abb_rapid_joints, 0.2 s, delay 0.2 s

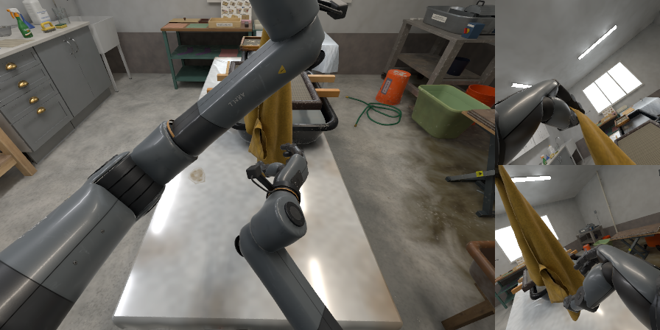R joints 3 3 -38 118 -56 -65 118, 565 -66 1057, 84 37 -39, 47 -86 21, 57, tips 17 10 124, 27 83 125, 6 84 125, -16 83 121. L joints 76 12 -36 83 -18 -73 56, 706 -55 1375, 85 1 -53, -53 -1 -85, 0, tips 16 -46 123, 24 -56 126, 6 -45 124, -13 -47 121. Torso joints 661. Base. Head 0 42. Camera 134 0 1423, 74 0 -67, 0 -100 0
T_ROB_R: MoveAbsJ [3.3,3.2,-38.1,117.7,-56.3,-65.5,117.7], vmax, fine, tool0;
T_ROB_R: g_MoveTo 56.9;
T_ROB_R: Set_thumb [17.0,10.1,123.8];
T_ROB_R: Set_index [26.9,83.2,124.9];
T_ROB_R: Set_middle [5.6,83.8,124.8];
T_ROB_R: Set_ring [-15.8,83.3,121.1];
T_ROB_L: MoveAbsJ [75.6,11.7,-35.7,83.1,-17.9,-72.9,56.2], vmax, fine, tool0;
T_ROB_L: g_MoveTo 0.0;
T_ROB_L: Set_thumb [16.3,-45.9,122.6];
T_ROB_L: Set_index [24.2,-55.9,126.4];
T_ROB_L: Set_middle [5.6,-44.5,123.7];
T_ROB_L: Set_ring [-12.6,-47.4,121.3];
Set_torso [661.0];
Set_base [0.0,0.0,0.0];
Set_head [0.1,42.0];

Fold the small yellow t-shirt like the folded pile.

T_ROB_R: MoveAbsJ [3.2,3.2,-38.1,117.7,-56.3,-65.5,117.7], vmax, fine, tool0;
T_ROB_R: g_MoveTo 57.1;
T_ROB_R: Set_thumb [16.8,9.5,124.1];
T_ROB_R: Set_index [26.7,83.2,124.8];
T_ROB_R: Set_middle [5.6,83.4,124.4];
T_ROB_R: Set_ring [-16.2,84.2,121.2];
T_ROB_L: MoveAbsJ [75.6,11.8,-35.7,83.2,-17.9,-72.9,56.1], vmax, fine, tool0;
T_ROB_L: Set_thumb [23.1,-80.4,102.3];
T_ROB_L: Set_index [22.1,-27.8,113.6];
T_ROB_L: Set_middle [5.6,-36.3,118.3];
T_ROB_L: Set_ring [-12.1,-47.4,121.3];
